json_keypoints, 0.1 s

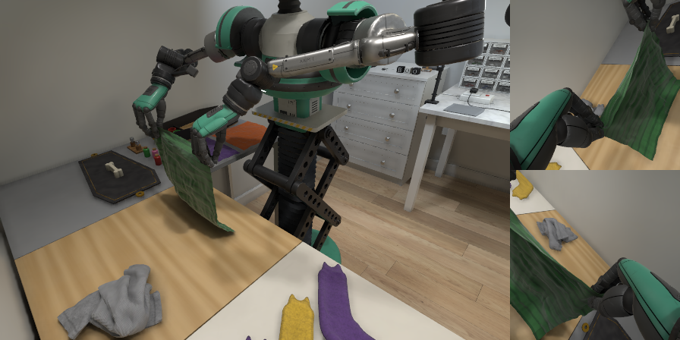R 429 -161 1011, 7 2 -100, 97 24 7, 0, tips 12 42 124, 20 50 126, 4 51 126, -13 47 121, -28 49 110. L 427 98 1016, 6 -5 -100, -82 57 -7, 0, tips 14 -39 126, 20 -51 126, 4 -51 126, -13 -47 122, -28 -49 109. Base. Camera 772 616 1330, -59 -63 -50, -71 70 -5
{"right": {"points": [420.8, -163.1, 1130.3, 419.7, -163.4, 1009.9, 439.0, -158.6, 1011.3], "thumb": [12.2, 41.8, 124.5], "index": [20.2, 50.1, 125.5], "middle": [4.1, 50.8, 126.4], "ring": [-12.7, 46.9, 121.4], "little": [-28.0, 48.9, 109.6]}, "left": {"points": [419.9, 103.5, 1135.7, 418.4, 103.4, 1015.3, 434.7, 92.0, 1016.8], "thumb": [13.9, -38.6, 125.5], "index": [19.9, -50.5, 125.6], "middle": [4.3, -51.2, 125.7], "ring": [-12.5, -46.9, 121.6], "little": [-28.0, -48.9, 109.3]}, "base": [0.0, 0.0, 0.000]}

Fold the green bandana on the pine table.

{"right": {"points": [442.1, -164.9, 1112.8, 443.2, -164.3, 992.4, 462.5, -159.5, 994.2], "thumb": [17.0, 61.1, 117.0], "index": [19.5, 38.6, 121.1], "middle": [4.7, 44.0, 123.1], "ring": [-12.7, 46.8, 121.4], "little": [-27.7, 49.4, 109.5]}, "left": {"points": [442.6, 104.0, 1119.2, 442.7, 103.4, 998.8, 459.3, 91.8, 1000.6], "thumb": [17.0, -60.8, 117.4], "index": [19.5, -39.0, 121.4], "middle": [4.8, -45.1, 123.1], "ring": [-12.5, -47.7, 121.5], "little": [-27.9, -49.5, 109.3]}, "base": [0.0, -0.1, 0.000]}
